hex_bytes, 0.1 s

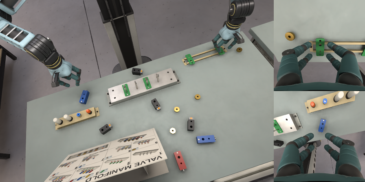R -374 589 356, 0 100 0, -100 0 -7, 28, tips 18 -22 131, 19 22 131, -19 21 131, -19 -22 131. L 353 714 578, 0 100 0, -96 0 -28, 39, tips 19 28 131, 19 -28 131, -19 -28 131, -19 28 131. Base. Camera 763, -12 89 43, 99 14 0

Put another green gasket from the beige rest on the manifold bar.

800800800800800800C0D80080080080080080080080080080080080080280A81E800800800A46800800800800800800800800800800800800800800800
